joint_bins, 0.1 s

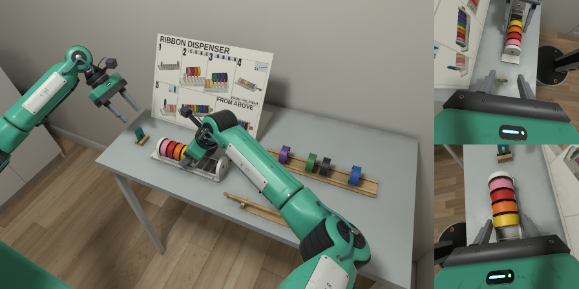R joints 61 12 -69 85 -104 67 -28, 597 130 42, 0 60 -80, 100 1 1, 65. L joints 47 51 -30 88 -83 97 -64, 613 342 132, 0 -60 -80, -100 0 0, 50. Torso joints 631. Base. Camera 150 -261 695, 58 37 -73, 45 -89 -9

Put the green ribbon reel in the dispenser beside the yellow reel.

129 128 129 129 129 129 129 151 128 128 128 128 128 128 128 117 128 128 128 128
